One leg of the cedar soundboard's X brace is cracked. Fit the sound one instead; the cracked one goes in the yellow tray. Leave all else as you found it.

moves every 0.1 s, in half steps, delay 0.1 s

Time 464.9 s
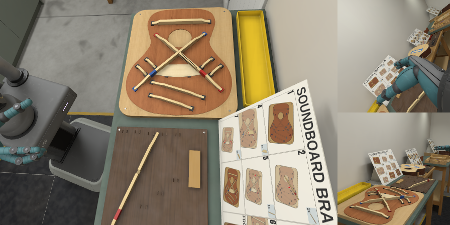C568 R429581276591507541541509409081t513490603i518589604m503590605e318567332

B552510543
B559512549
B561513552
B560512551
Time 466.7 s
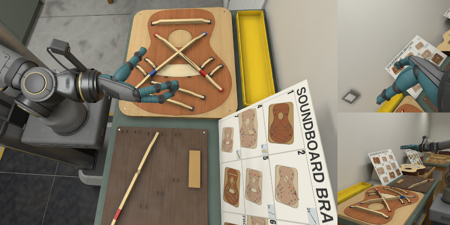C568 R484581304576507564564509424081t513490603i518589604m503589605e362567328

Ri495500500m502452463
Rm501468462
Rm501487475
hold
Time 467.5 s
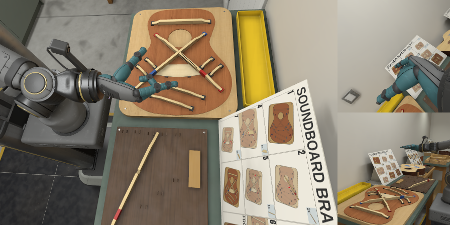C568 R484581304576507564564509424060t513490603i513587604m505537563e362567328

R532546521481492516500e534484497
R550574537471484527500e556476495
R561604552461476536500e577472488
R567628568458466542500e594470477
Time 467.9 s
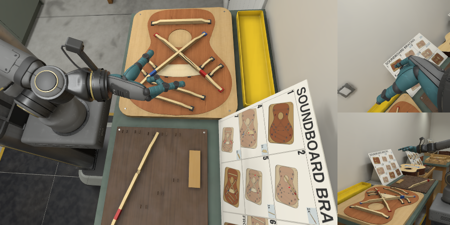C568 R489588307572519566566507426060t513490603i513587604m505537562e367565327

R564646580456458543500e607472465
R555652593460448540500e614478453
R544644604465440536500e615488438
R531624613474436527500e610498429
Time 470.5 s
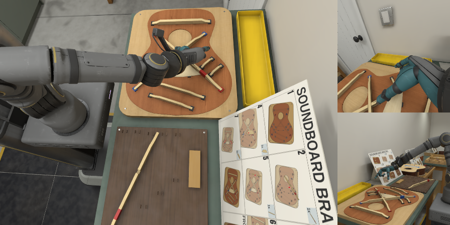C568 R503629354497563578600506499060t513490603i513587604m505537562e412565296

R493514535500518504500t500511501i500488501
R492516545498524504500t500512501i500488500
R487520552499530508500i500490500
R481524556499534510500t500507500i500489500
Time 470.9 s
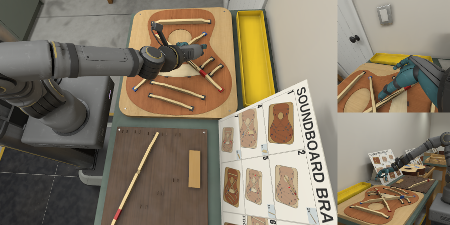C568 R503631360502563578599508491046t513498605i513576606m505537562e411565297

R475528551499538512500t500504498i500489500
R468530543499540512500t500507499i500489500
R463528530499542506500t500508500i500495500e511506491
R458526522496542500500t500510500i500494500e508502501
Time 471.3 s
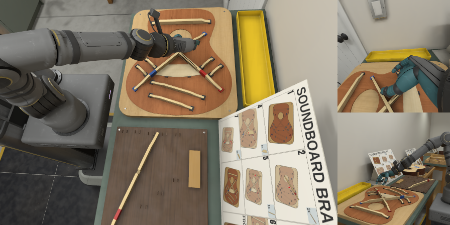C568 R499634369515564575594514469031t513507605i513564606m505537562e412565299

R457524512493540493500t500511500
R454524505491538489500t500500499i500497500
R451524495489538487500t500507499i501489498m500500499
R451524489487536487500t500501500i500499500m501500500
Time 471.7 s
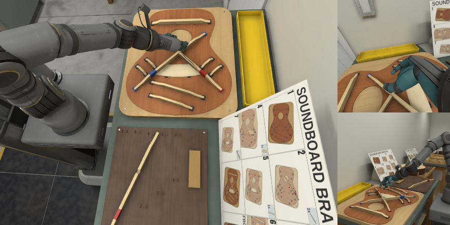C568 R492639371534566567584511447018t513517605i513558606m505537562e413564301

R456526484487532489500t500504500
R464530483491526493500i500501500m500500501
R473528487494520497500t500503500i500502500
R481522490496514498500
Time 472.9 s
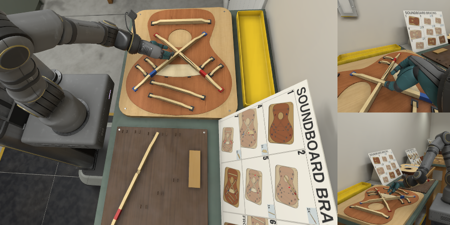C568 R482646367554568550568500426013t513522604i513557605m505537563e415564309

R507554491496500502500t500502500
R505550493498500502500i500498500m500500499
R502538496i500499500m500500501
R500522498t500501500i500498500m500500499
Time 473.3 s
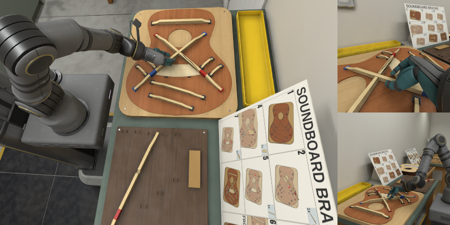C568 R483655366553570549568500426010t513523604i513555605m505537561e424568309

Ri500499500m500500501
Rt500501500i500498500m500500499
Rt500502500i500498500m500500501
Rt500504500i500495500
Rt500504500i500495500
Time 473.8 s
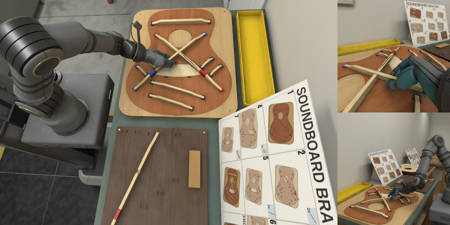C568 R483656366553570549568500426007t513525604i513553605m505536562e426570309

Rt500504500i501495500
Rt500504500i501495500
Rt500504500i501495500
Rt500501499i500498499
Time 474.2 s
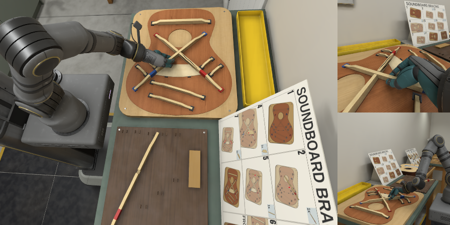C568 R483656366553570549568500426001t513529605i514548606m505536562e426570309

Rt500501499i500498499m500500499
Rm500500498
R502492498
R502482498t500502500
R502470498
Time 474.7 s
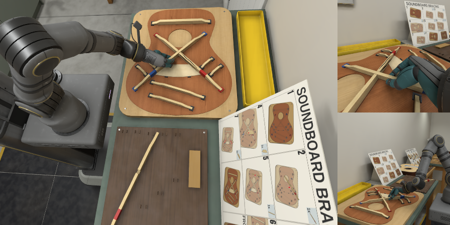C568 R483656366553570549568500426001t513528604i513547606m505537561e426570309

R500466500e459478496
R500466500
R500474498
R502484498
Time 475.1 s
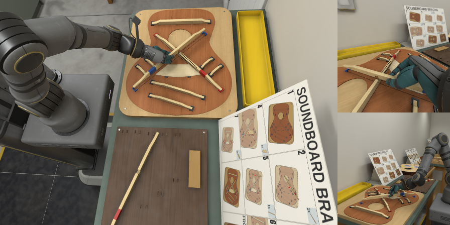C568 R483650366553570549568500426001t513528605i513547606m505537561e419566309

hold
R502500500
hold
hold
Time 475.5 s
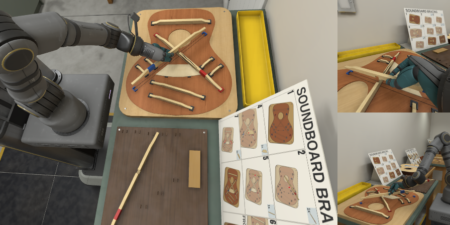C568 R483648366553570549568500426001t513528605i513547606m505537561e416565309

R511502487500498500500
R523500472500496500500
R539498452500492500500
R552498437500488500500
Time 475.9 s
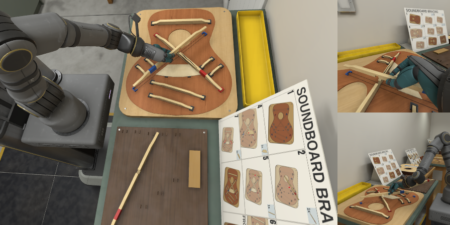C568 R485648365552570549568500427001t513528605i513547606m505537561e415564308

R560496416502484500500e463492469
R562498397502480500500
R555500380500478500500
R541502369500476500500e472512416
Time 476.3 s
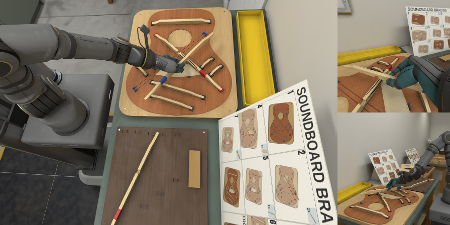C568 R494647352548569554575500433001t513528605i513547606m505537561e410563303

R523504363500474502500e465526389
R506502361502474500500
R490502360500474500500
R477500364500476498500
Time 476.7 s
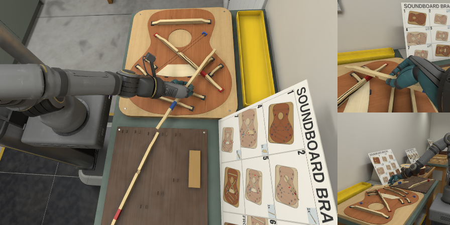C568 R499647329538570561584501446001t513528605i513548606m505537560e404567286

R467502367500476500500
R461502369502476500500
R457502370502474500500
R455502370500474500500
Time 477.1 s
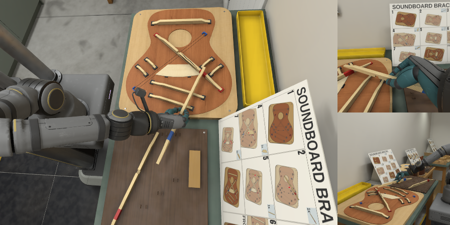C568 R493647306529569566591501459001t513528605i513548606m505537560e389577268

R457504372500474502500
R461504371500476502500
R467504371500474502500
R473504368500474502500
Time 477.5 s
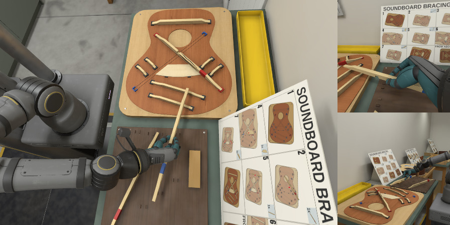C568 R485647283518569570596501473001t513528605i513548606m505537560e378589259

R485504371500474502500
R496508378500476502500
R503528405500480502500
R504550437500486502500
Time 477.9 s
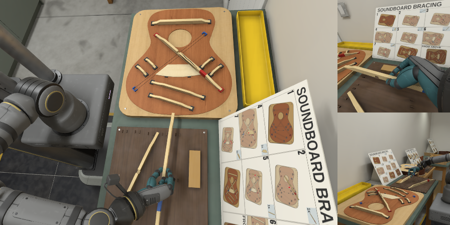C568 R481647261507569572599502489001t513528605i513548606m505537560e380598254

R505560469
R503556488
R502542498
R502530500
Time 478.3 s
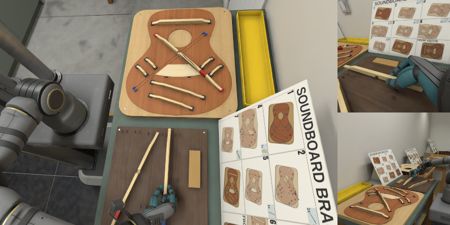C568 R482655252502569573600503495001t513528605i513548606m505537560e386606250

R502518500
hold
hold
hold
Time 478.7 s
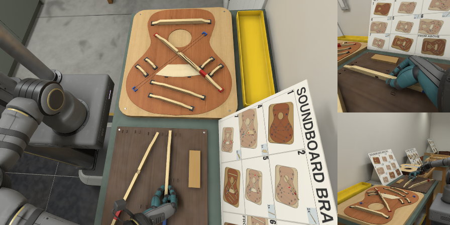C568 R482659252502569573600503495001t513528605i513548606m505537560e387607250

hold
hold
R500502502
hold
R502502502
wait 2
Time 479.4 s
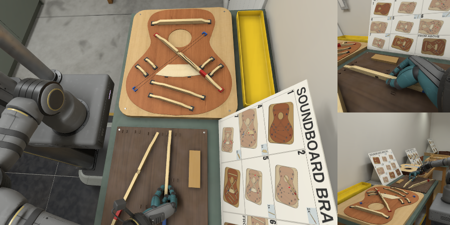C568 R482659252502569572600502495001t513528605i513548606m505537560e386607250

hold
Rt501502499i500499499
Rt500501500i500499500
Rt500499500i500501500
Rt500498500i500501500
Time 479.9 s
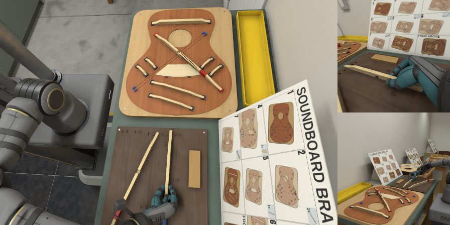C568 R482659252502569572600503495001t513528604i513548605m505537560e387607250

Rt500497500i500502500
Rt500497500i500503500
Rt500496500i499506500
Rt500498500m500500501
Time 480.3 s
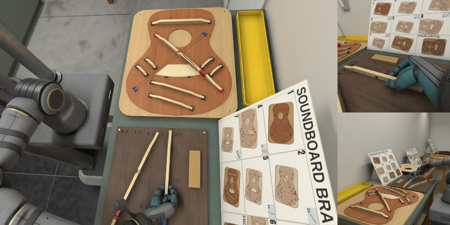C568 R482659252502569572600503495005t512526605i513549606m505537560e387607250

hold
Rt500501500m500500502
R500500500t500499500i500502500
R500486502
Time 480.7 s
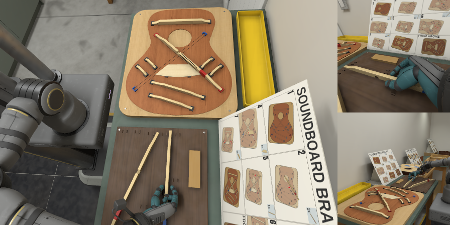C568 R482659252502569572600503495009t512524605i513554605m505537562e387607250

R500470502t500498500i500502500
R503446508500498500500t500498500i500502500
R504434518500496500500i500502500
R509444553500490500500
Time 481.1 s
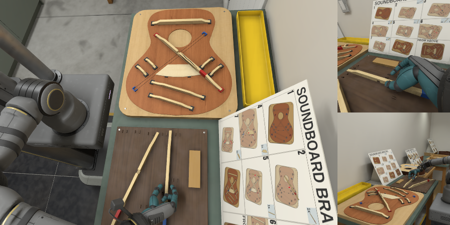C568 R482653253502569572600502495012t512522605i513556605m505537563e386605251

R515468591500482500500
R520488619502476498500e515486505
R523498630502474498500e522494502
R521502633500474498500
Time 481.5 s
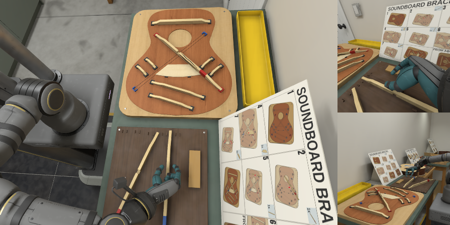C568 R484646268495569572600502506013t512522605i513557605m505537563e387599253

R521502633500474500500
R521502633500472500500
R521500633502472500500
R521500633502474500500
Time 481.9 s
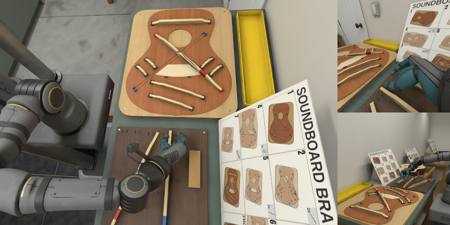C568 R487646291483569570598502522013t512522605i513557605m505537563e393598253

R521502633502474500500
R521502633500474498500
R521502635500474498500
R521500635500474498500e581504526
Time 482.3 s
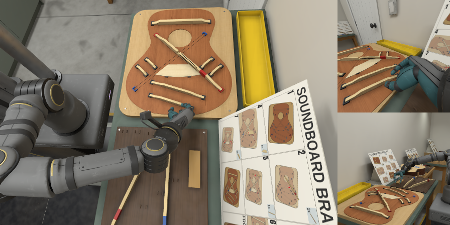C568 R491646315472569567593501538013t512522605i513557605m505537563e405597256

R521502633502474500500
R521502633502474500500
R521502631502474500500
R519500629500476498500
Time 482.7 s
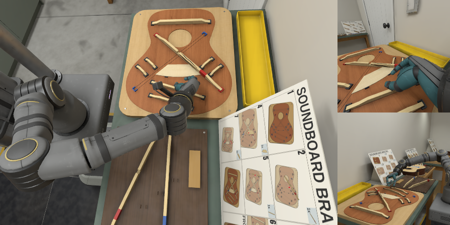C568 R494646338461568562585501552013t512522605i513557605m505537563e420598261

R518500621500478498500
R516502605500480498500
R513502587502484500500
R508502563502488500500
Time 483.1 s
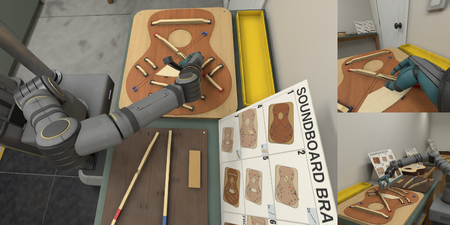C568 R497646358453569556577501564013t512522605i513557605m505537563e434599271

R506502542502492500500
R504502522
hold
hold
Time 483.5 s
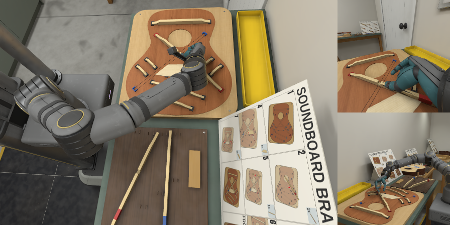C568 R498646366451568554574500568013t512522605i513557605m505537563e440601277

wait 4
R500500498
hold
hold
hold
R498516500t501502500i500499500
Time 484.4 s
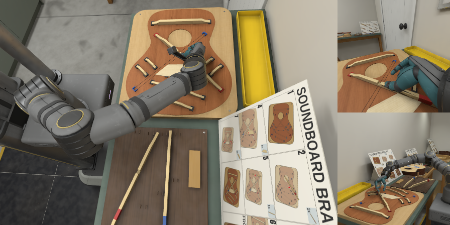C568 R498646366451568554574500567013t512522605i513557605m505537563e440601277

R498530500t501503500i500497500
R498544500m500500499
R500550500m499500500
R500546500m499500500
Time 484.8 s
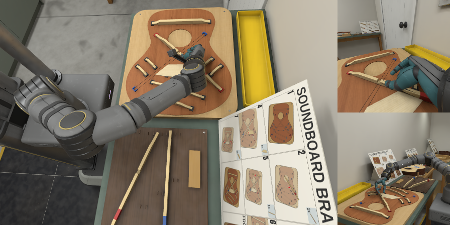C568 R498650366451568554574500567009t513524605i513555605m505537562e441603277

R500534500m500500501
R500520500
hold
hold
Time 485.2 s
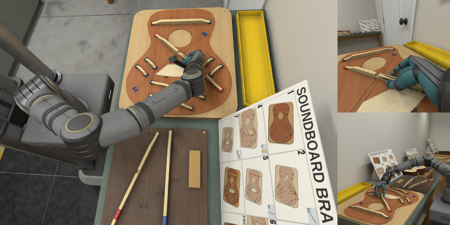C568 R498656366451568554574500567008t513524605i513555605m505536563e442606277

Rt500503500i500497500
Rt499505500i500495500
Ri500495500
Rt500505500i501494500
Rt500505500i501494500
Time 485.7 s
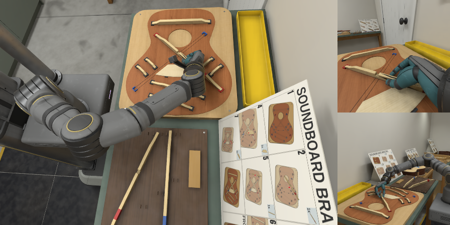C568 R498656366451568554574500567003t512528605i513551606m505536563e442606277

Ri501494500
Rt500502499i500497499m500500499
Rm500500498
hold
